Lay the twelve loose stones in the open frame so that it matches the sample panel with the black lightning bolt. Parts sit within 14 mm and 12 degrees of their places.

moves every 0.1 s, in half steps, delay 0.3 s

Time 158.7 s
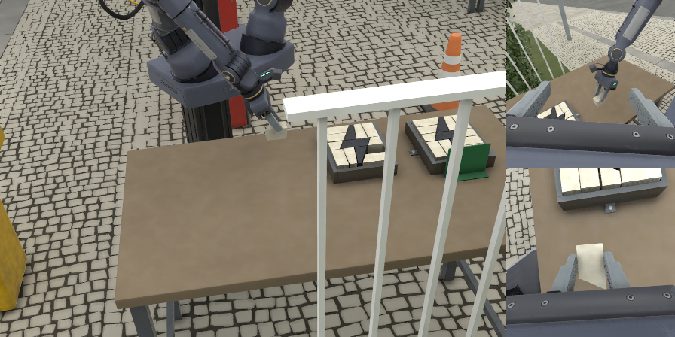C538 R503736606547588504508500400037e427622611 L527656667462528412413522544110e496607766

R610496478499498498500
R612498476
R609496476499498498500
R612496476
R612496476499498498500e574566502
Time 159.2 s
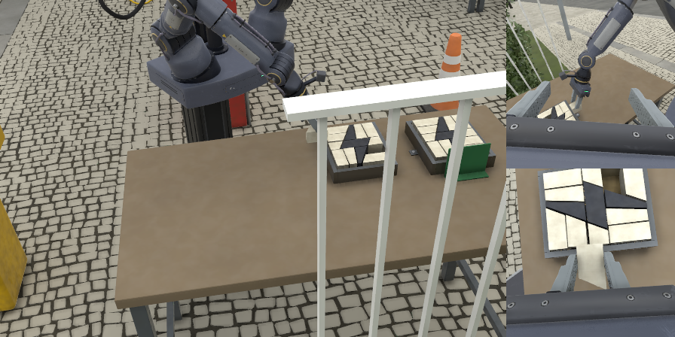C538 R532735599547588505510500401037e448631608 L527655667462528412413522544110e496607766

R603498478499498498500
R587498480499498498500
R565500484
R549504489
R527504492
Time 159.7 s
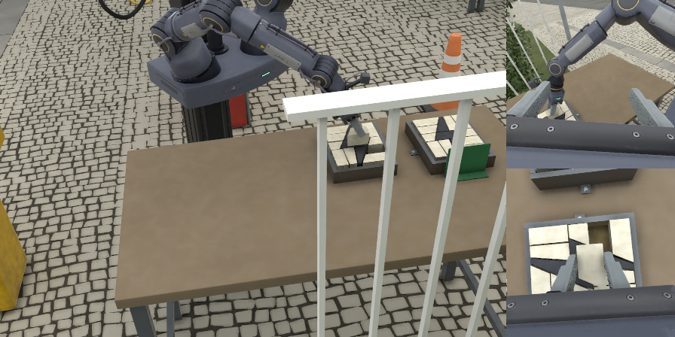C538 R561736593547588506512500401037e467646609 L527656667462528412413522544110e496607766

R510500497
hold
hold
hold
hold
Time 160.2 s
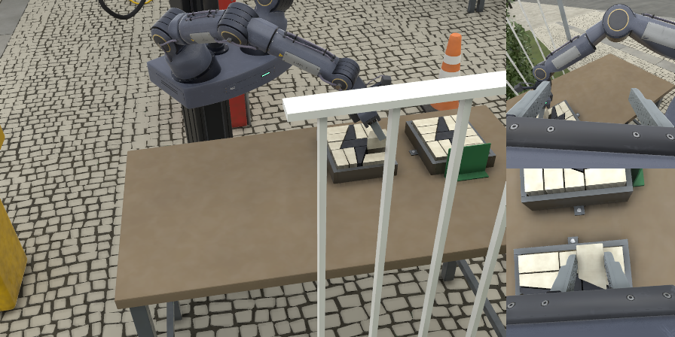C538 R572737591547588506512500401037e476656611 L527656667462528412413522544110e496607767

hold
R496496501
hold
R497496500
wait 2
R497512502
R495524504502498499500
